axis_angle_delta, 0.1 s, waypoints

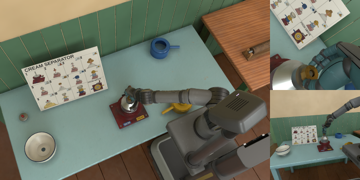R 357 329 928, -3 1 -100, 98 18 -3, 22, tips 12 22 104, 19 57 105, 3 56 105. Base. Camera -139 610 2266, 36 -22 -91, -42 -90 5

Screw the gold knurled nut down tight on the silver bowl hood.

position: 0.2 -0.1 0.2; rotation: -0.02 -0.02 -1.00 58.9; gripper: 0.8; thumb: 0.3 1.8 -0.5; index: -0.1 -1.5 -0.5; middle: 0.0 -0.8 -0.3
base: 0.0 0.0 0.0
